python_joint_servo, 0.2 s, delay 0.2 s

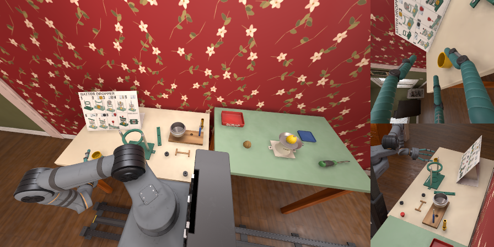R joints 42 -64 87 104 -128 92 14, 579 -251 80, 48 -84 -26, -81 -32 -49, 87. Torso joints 791. Base. Camera -49 91 864, 9 -66 -74, -99 -14 0
arm.servo_j([0.737, -1.114, 1.512, 1.817, -2.237, 1.604, 0.241])
arm.gripper.move(0.087)
torso.move(0.791)
base.move(0.000, 0.000, 0.000)

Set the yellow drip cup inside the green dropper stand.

arm.servo_j([0.748, -1.079, 1.550, 1.753, -2.277, 1.605, 0.213])
